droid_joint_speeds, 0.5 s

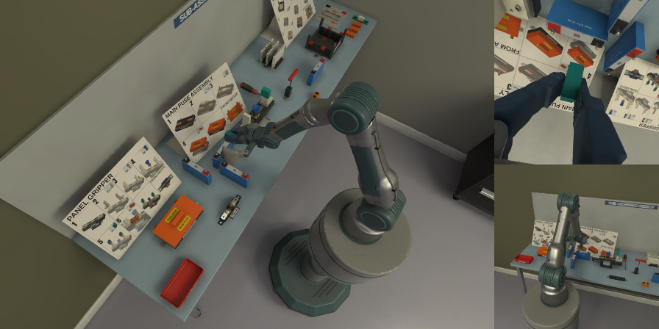R joints -12 30 123 -14 -22 9, 639 153 232, 71 24 -67, -32 95 1, 19. Torso joints 306. Base. Camera 97 616 1334, 32 -35 -88, -67 -74 6

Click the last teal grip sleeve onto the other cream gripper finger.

[0.51, 0.08, -0.25, -1.14, 0.03, 0.79, 1.00, 0.000, 0.000, 0.000, 0.000]
